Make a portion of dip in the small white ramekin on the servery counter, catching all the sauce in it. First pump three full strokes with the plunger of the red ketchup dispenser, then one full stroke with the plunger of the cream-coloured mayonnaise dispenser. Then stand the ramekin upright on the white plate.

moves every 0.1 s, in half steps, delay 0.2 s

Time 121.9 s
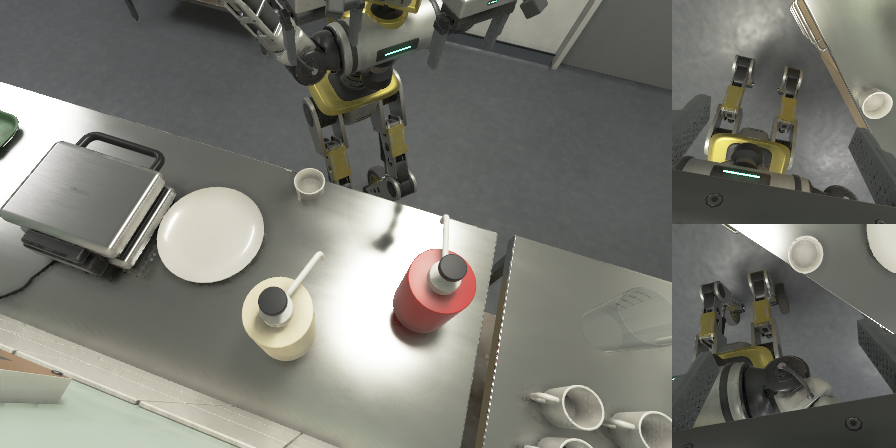C564 R498622398500600500410500456110e446602434 L560622397500600500410500456110e583598458

hold
R499512498498508501500
R500530494495522504500e488508496
R498542490491532505500e483514485
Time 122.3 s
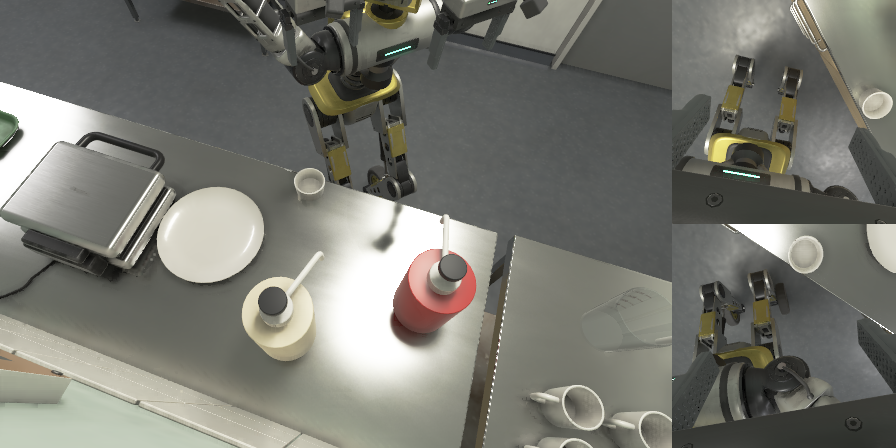C564 R498622398500600500410500457110e446602434 L560622397500600500410500456110e583598458

R499546487491536505500e481516479
R500546489490536506500e485514478
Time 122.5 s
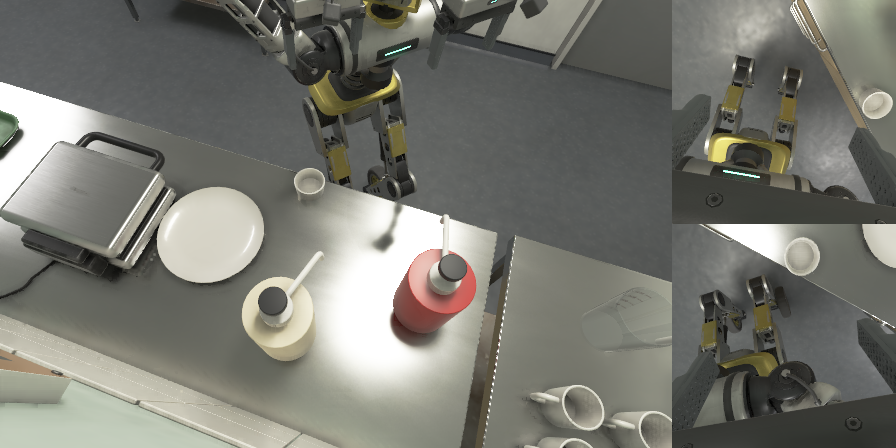C564 R498626397498600497406497466110e445603434 L560622397500600500410500456110e583598458

R500544489490536508500e489510483
R500544489491536505500e492510484
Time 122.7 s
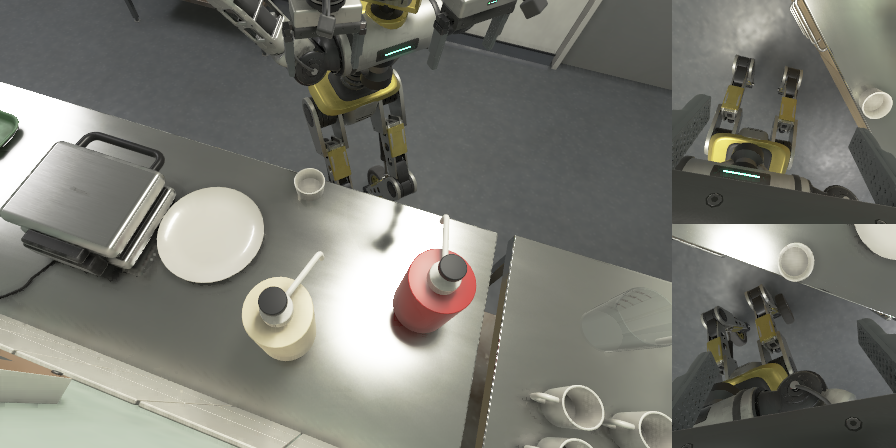C564 R498631396495600494402494479110e443605432 L560622397500600500410500456110e583598458

R498546490491536505500e495504493
R498546490491536505500e497502493
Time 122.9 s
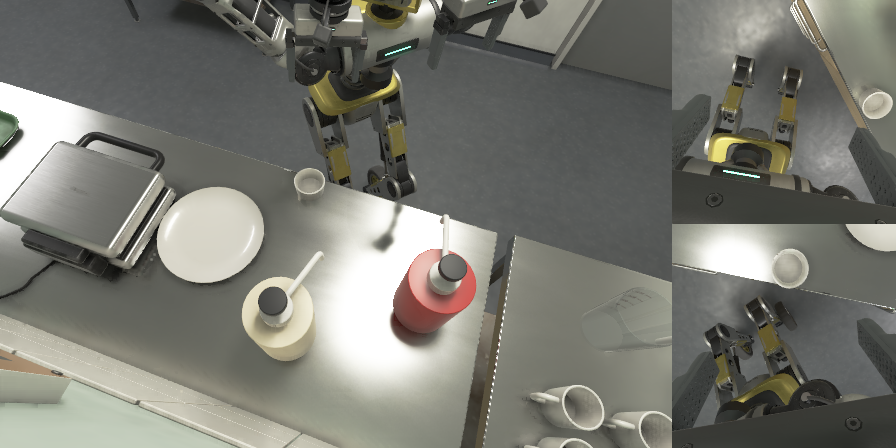C564 R498636395491599492401491493110e441606430 L560622397500600500410500456110e583598458

R498546490490536506500e499502487
R498546490490536506500e501504480
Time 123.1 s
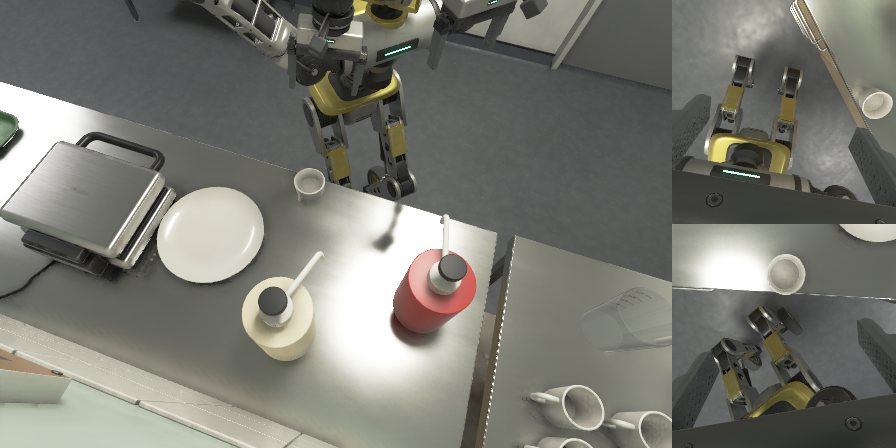C564 R497641394488599490401489507110e441606429 L560622397500600500410500456110e583598458

R498546490491536505500e503504480
R498546490491536505500e507504478
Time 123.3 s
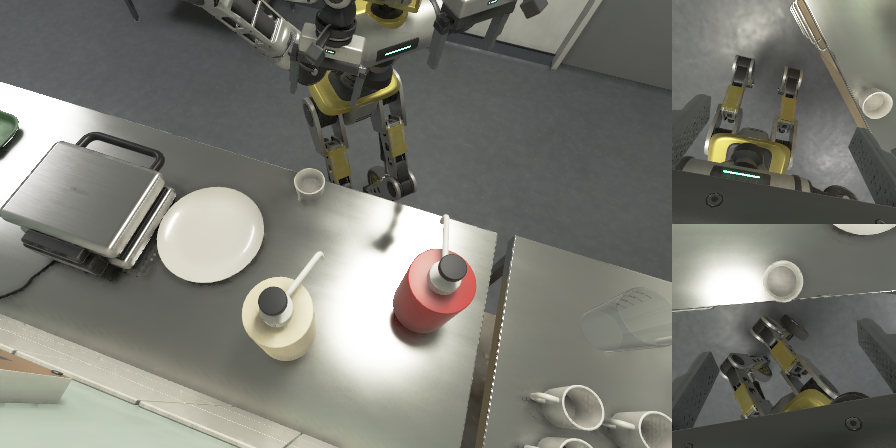C564 R497646393484598488403487521110e441607428 L560622397500600500410500456110e583597458

R498546490491536505500e508502477
R499544492491536505500e510500475
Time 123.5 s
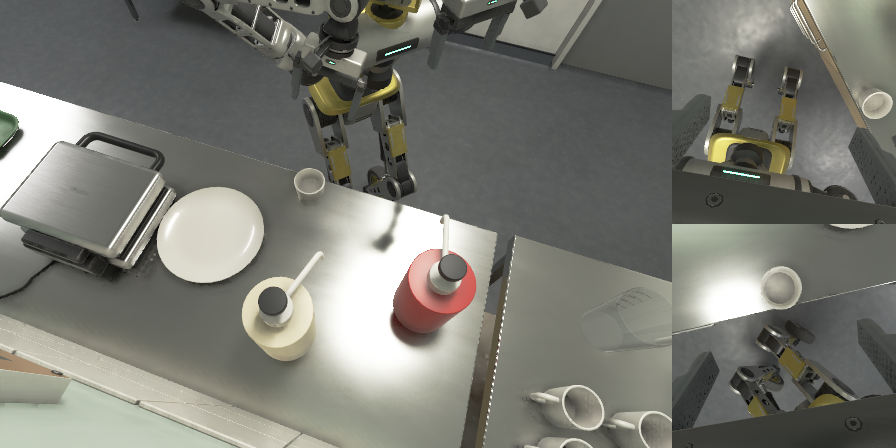C564 R497651391480597487407486534110e441607426 L560622397500600500410500456110e583597458

R499544492491536505500e513500472
R499546492490536506500e514502469
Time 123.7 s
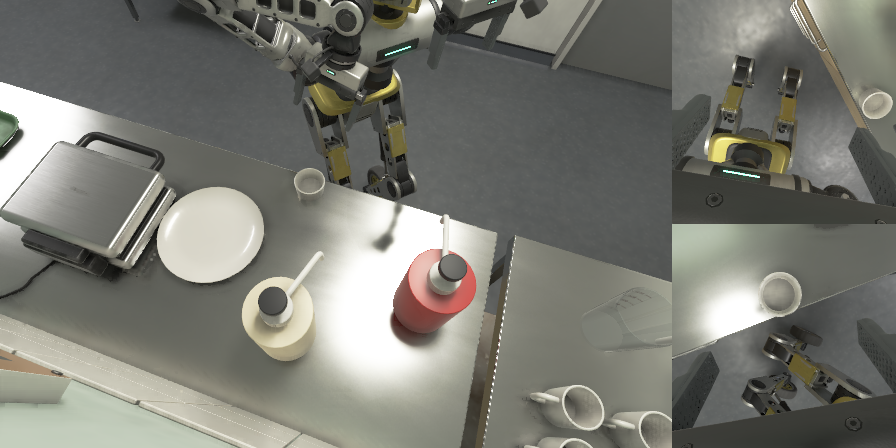C564 R497657390476596487413485547110e442607423 L560622397500600500410500456110e583598458

R499546492490536506500e513506463
R499546492491536505500e515508460
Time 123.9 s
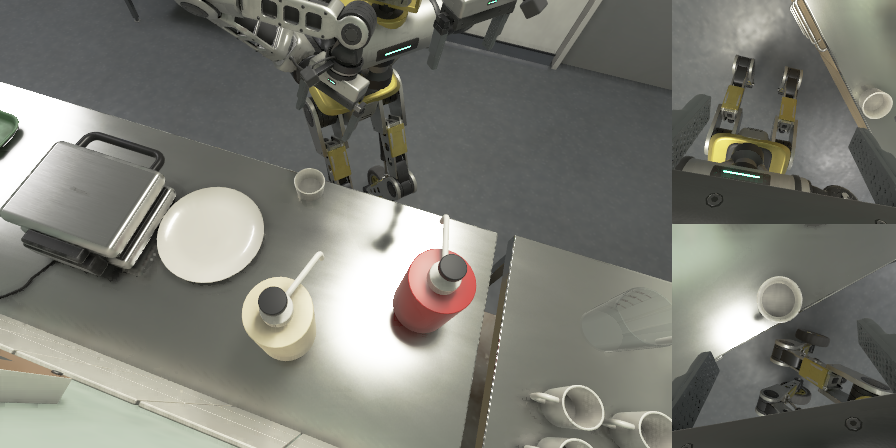C564 R497661390472595487421485559110e443607420 L560622397500600500410500456110e583597458

R499546492491536505500e518506463
R499546492490536506500e519508460
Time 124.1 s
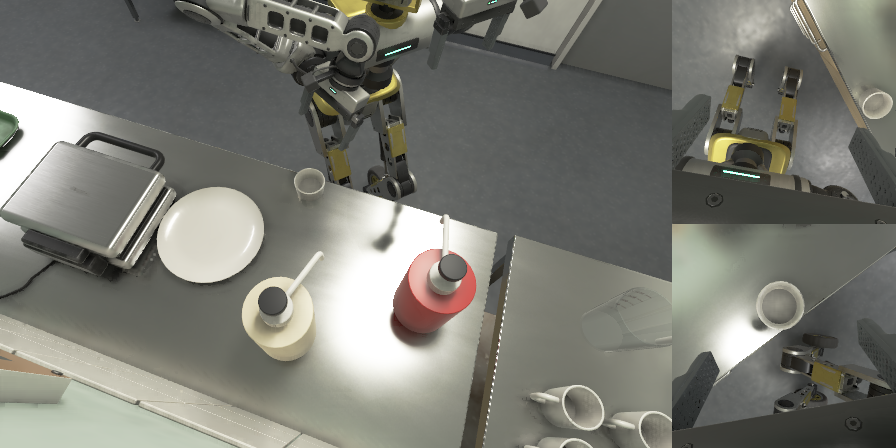C564 R497666389468594487430486570110e445608416 L560622397500600500410500456110e583597458

R499544492490536506500e519514454
R499544492491538505500e520512458
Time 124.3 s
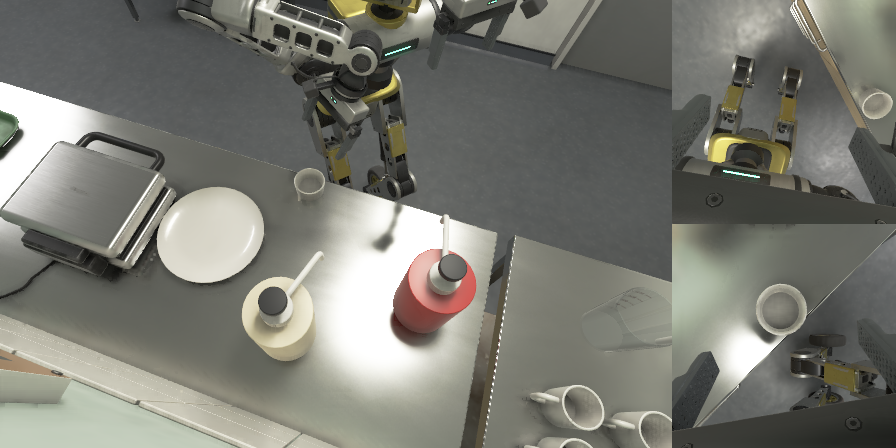C564 R497672388464593489440487579110e447608412 L560622397500600500410500456110e583598458

R500546494491538505500e521514460
R500546494490536506500e522514462
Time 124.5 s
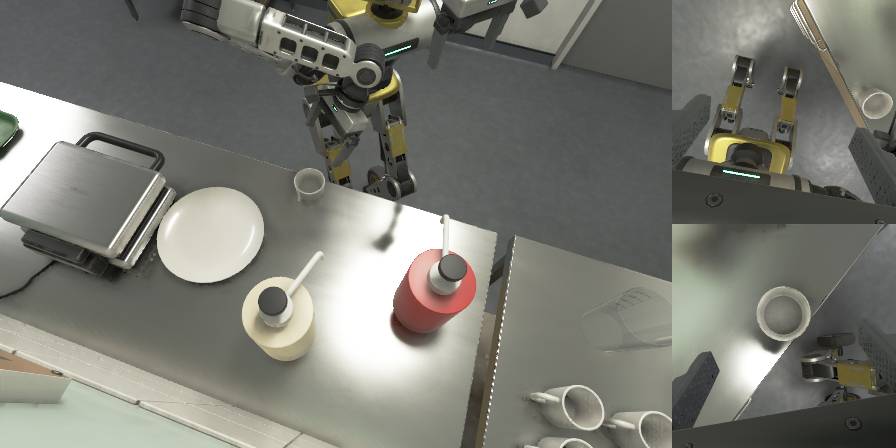C564 R497676387461592491452488587110e449610408 L560622397500600500410500456110e583597458

R500546494491536505500e520520458
R500546494491536505500e521520460
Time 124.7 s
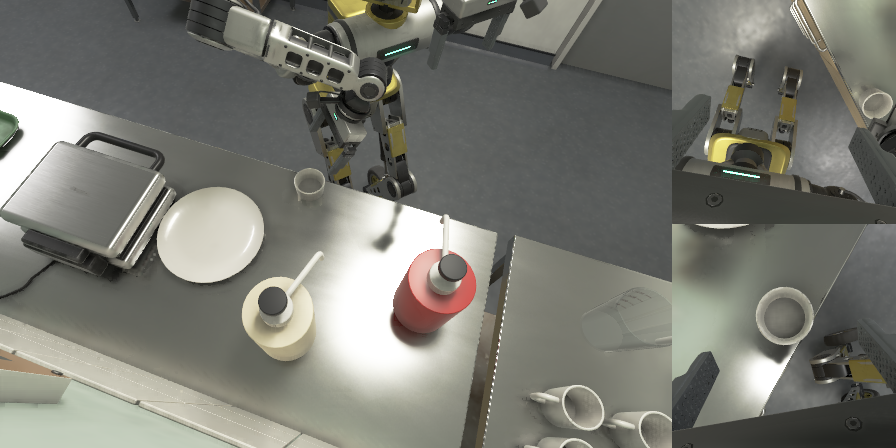C564 R497681386458590493465491593110e451611403 L560622397500600500410500456110e583598458

R499546492490536506500e518524459
R500544494490536506500e516530459
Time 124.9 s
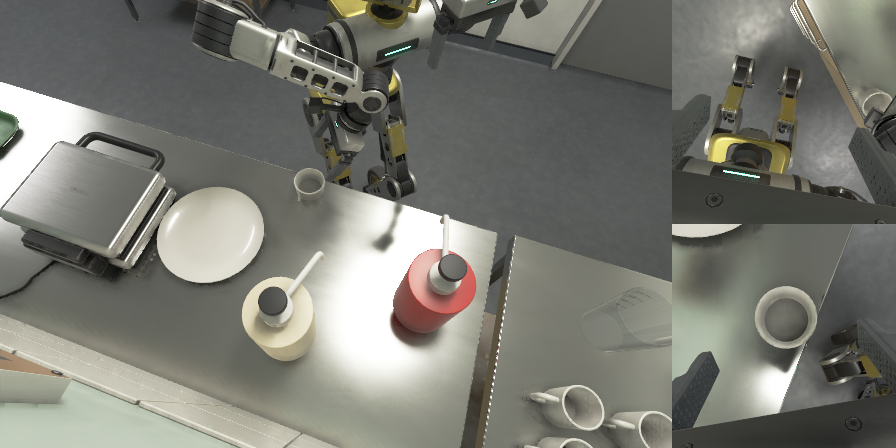C564 R496686385455589496478493597110e454613399 L560622397500600500410500456110e583598458

R500544494491534505500e515532460
R500532496493524505500e511524472
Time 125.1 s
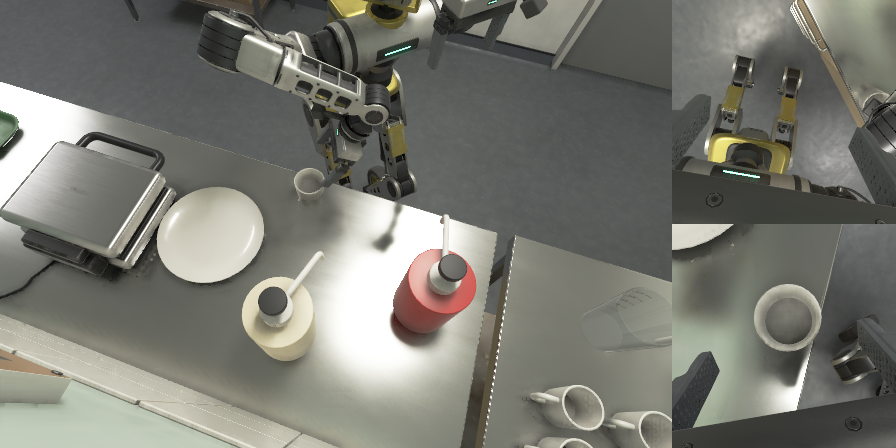C564 R496691385452588499492497600110e456615394 L560622397500600500410500456110e583598458

R499514498496512501500
R500502500
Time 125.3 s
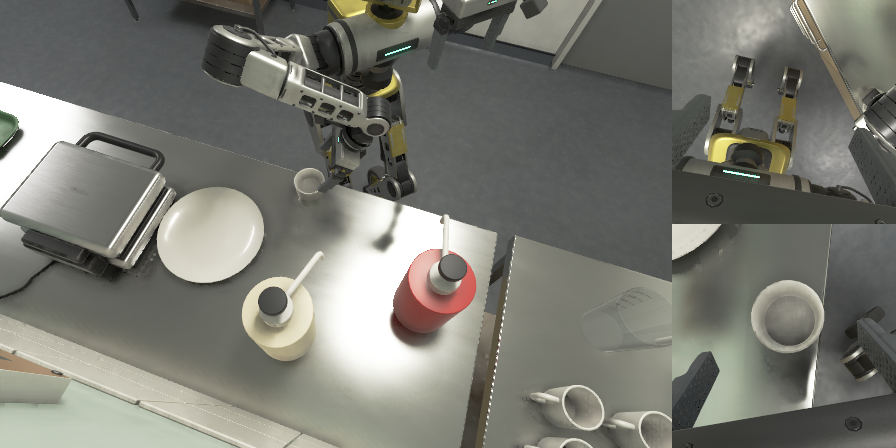C564 R496696384450587503504499600110e458619390 L560622397500600500410500456110e583598458

hold
hold
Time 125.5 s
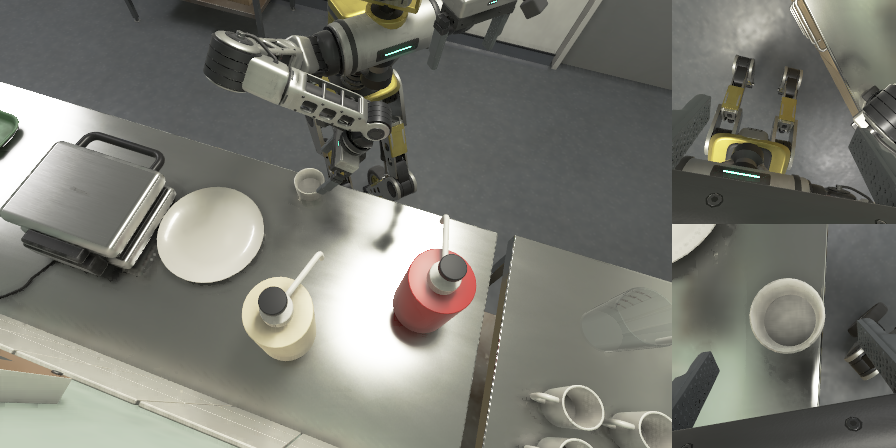C564 R496697384450587503507501600110e458620389 L560622397500600500410500456110e583598458

R494510502
R486526503
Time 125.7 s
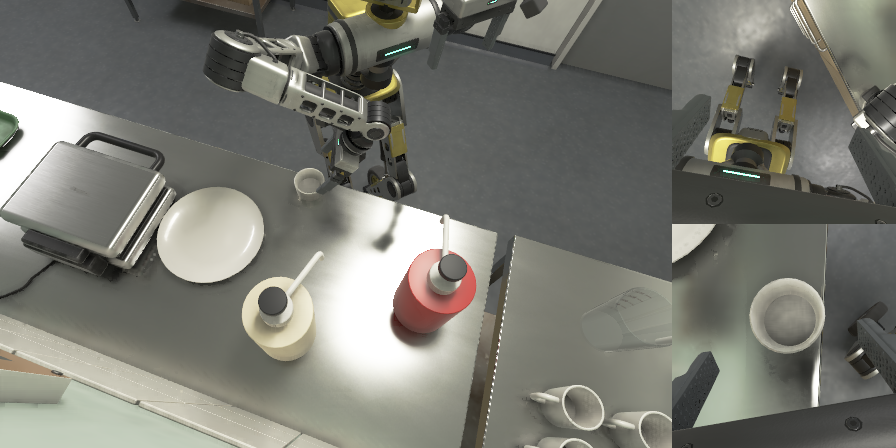C564 R496697384450587503507501600110e458620389 L560622397500600500410500456110e583598458

R476542505
R470552505
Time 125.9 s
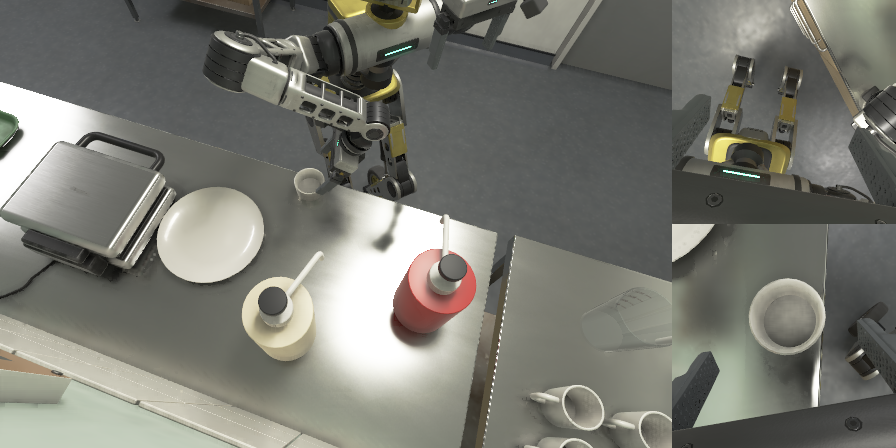C564 R496698384450587503507501600110e458620389 L560622397500600500410500456110e583598458

R470554505
R472552506
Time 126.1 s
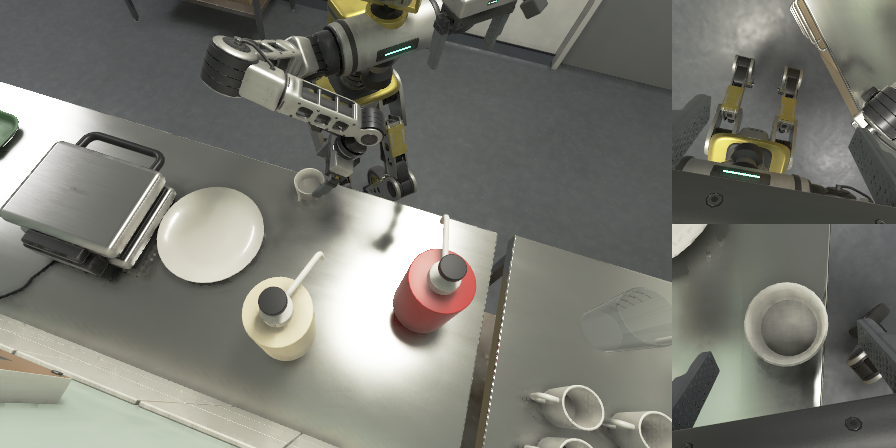C564 R493703385450587503507501600110e456622388 L560622397500600500410500456110e583598458

R476542505
R482532503
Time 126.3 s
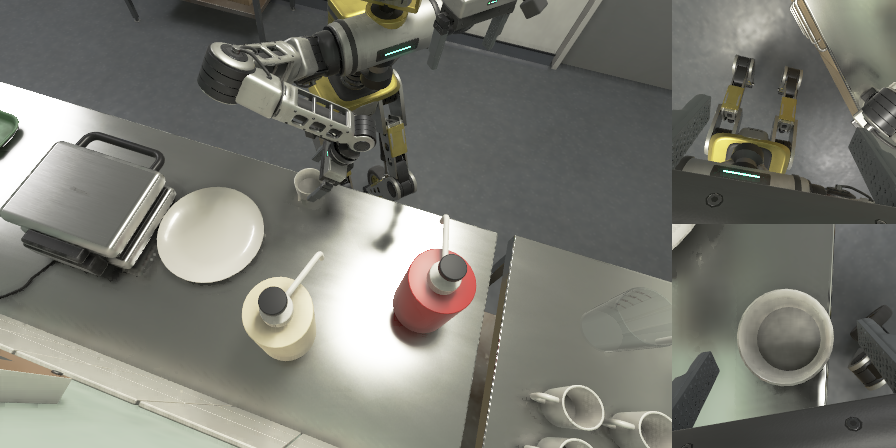C564 R489709385450587503507501600110e455625387 L560622397500600500410500456110e583598458

R490520502
hold
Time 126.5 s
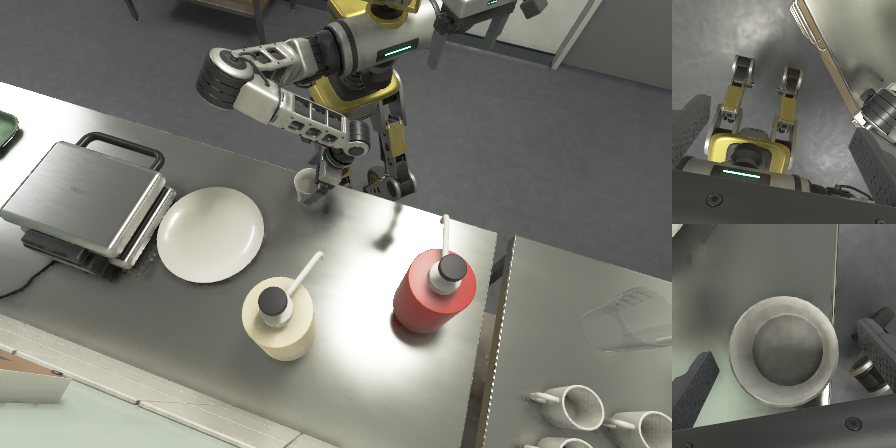C564 R487714385450587503507501600110e454627386 L560622397500600500410500456110e583598458

hold
R500498500500500500460
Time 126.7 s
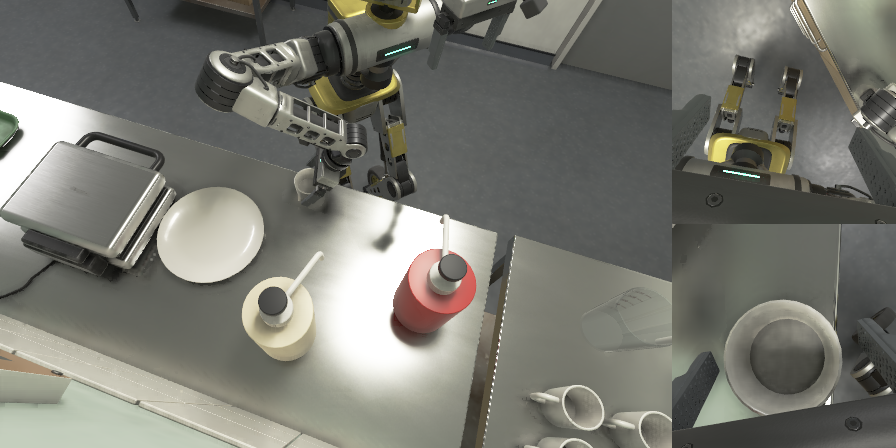C564 R486715386450587503507501600110e453628385 L560622397500600500410500456110e583598458

hold
hold
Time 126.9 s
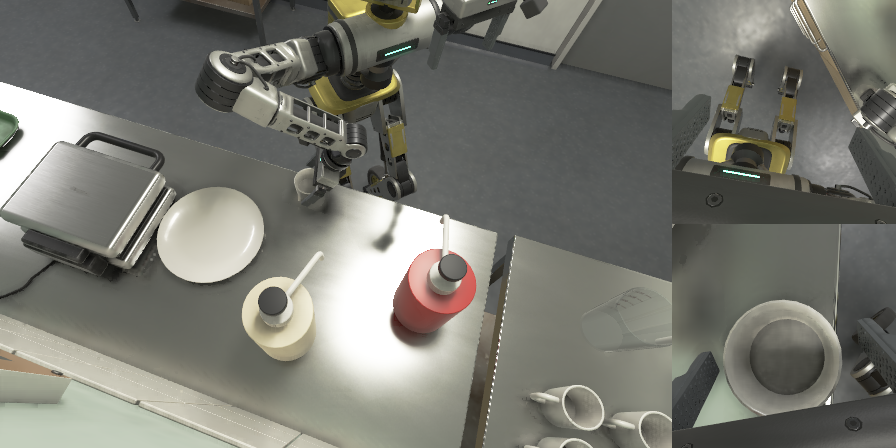C564 R486715386450587503507501600110e453628385 L560622397500600500410500456110e583598458

hold
hold
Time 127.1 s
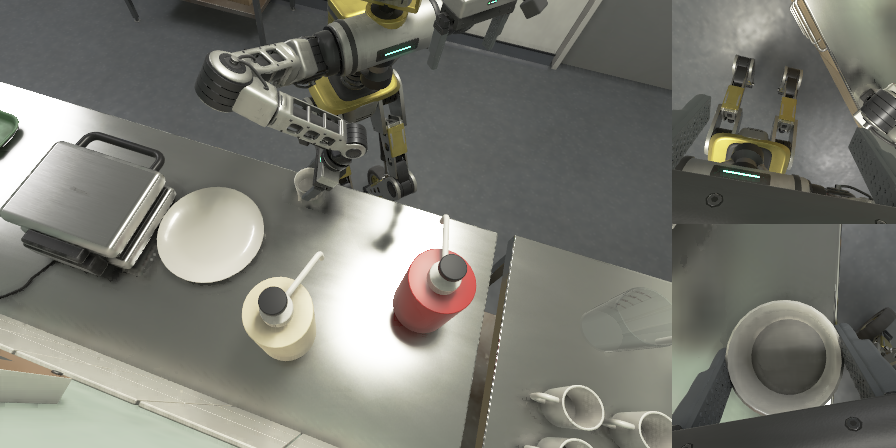C564 R486715386450587503507501600076e453628385 L560622397500600500410500456110e583598458

R500500500500500500492
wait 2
R503484497
R507470491500498500500
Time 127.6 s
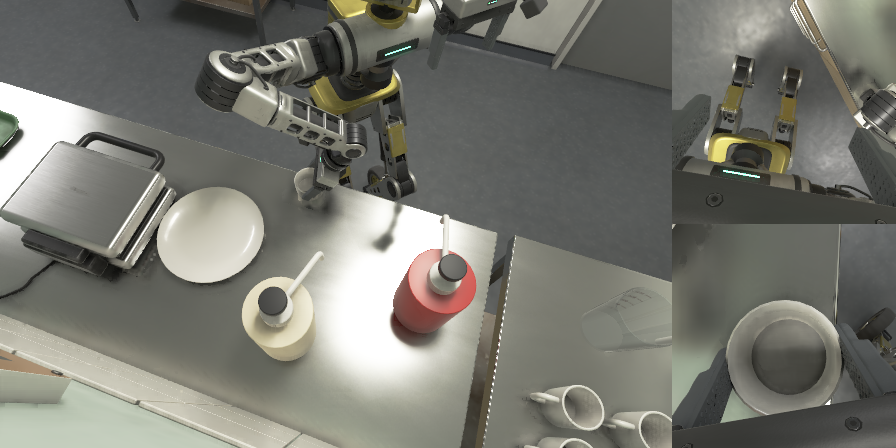C564 R486715386450587503507500600076e453628385 L560622397500600500410500456110e583598458

R516472481500484500500
R523484472500470500500e517494493
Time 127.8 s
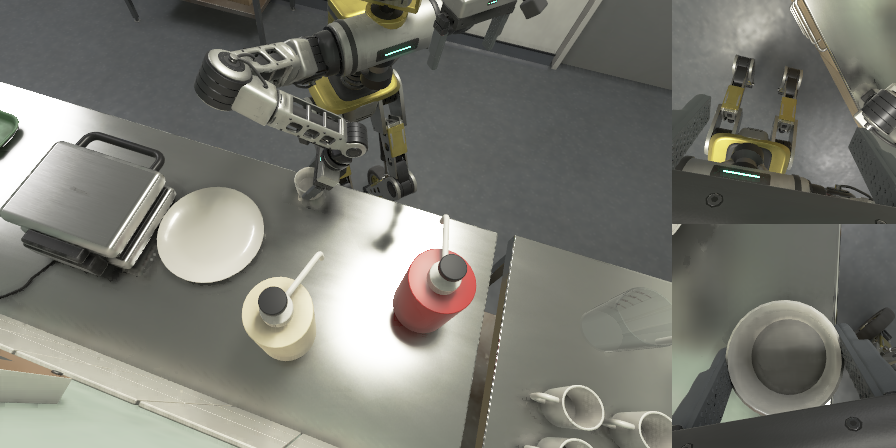C564 R487713385450587503507500600076e453628386 L560622397500600500410500456110e583598458

R529492465500462500500
R533498464500462500500
